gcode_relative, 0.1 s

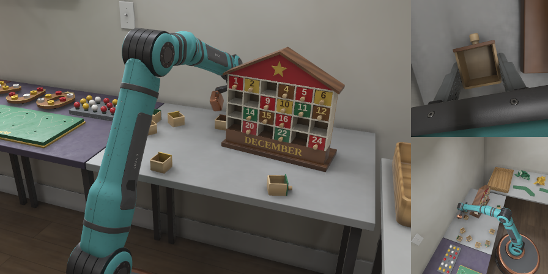R 876 -38 32, 7 -37 -93, -98 -20 0, 51. Base. Camera -515 -685 671, 77 47 -43, 52 -85 1

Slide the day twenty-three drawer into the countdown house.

G91 G1 X-11.6 Y7.6 Z14.5 A0.0 B0.0 C-3.5 S46.6
